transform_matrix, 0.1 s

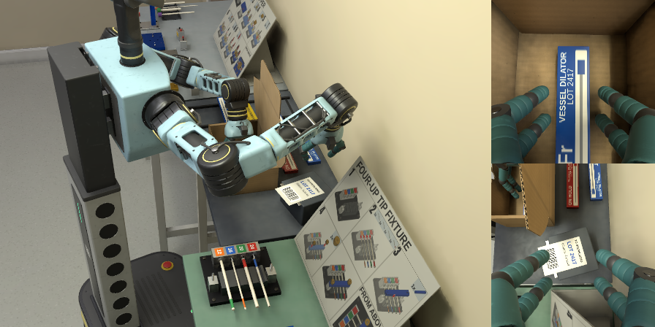R 390 -408 231, 12 41 -91, 96 -28 0, 51, tips 19 -34 131, 19 33 131, -19 33 131, -19 -33 131. L 313 -145 29, -11 -41 -91, -96 26 0, 54, tips 19 35 131, 19 -35 131, -19 -34 131, -19 35 131. Base. Camera -372 -1390 1157, 38 68 -62, 88 -48 2
right matrix: 0.249 0.961 0.118 0.390 0.871 -0.275 0.407 -0.408 0.424 0.001 -0.906 0.231; gripper: 0.051; thumb: 0.019 -0.034 0.131; index: 0.019 0.033 0.131; middle: -0.019 0.033 0.131; ring: -0.019 -0.033 0.131
left matrix: -0.239 -0.965 -0.109 0.313 -0.875 0.263 -0.406 -0.145 0.421 -0.002 -0.907 0.029; gripper: 0.054; thumb: 0.019 0.035 0.131; index: 0.019 -0.035 0.131; middle: -0.019 -0.034 0.131; ring: -0.019 0.035 0.131
base: 0.000 0.000 0.000

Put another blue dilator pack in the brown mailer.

right matrix: 0.248 0.961 0.119 0.390 0.871 -0.275 0.407 -0.408 0.424 0.003 -0.906 0.231; thumb: 0.019 -0.033 0.131; index: 0.019 0.034 0.131; middle: -0.019 0.034 0.131; ring: -0.019 -0.034 0.131
left matrix: -0.239 -0.965 -0.109 0.315 -0.875 0.263 -0.407 -0.139 0.421 -0.002 -0.907 0.064; gripper: 0.041; thumb: 0.019 0.031 0.131; index: 0.019 -0.028 0.131; middle: -0.019 -0.027 0.130; ring: -0.019 0.028 0.131
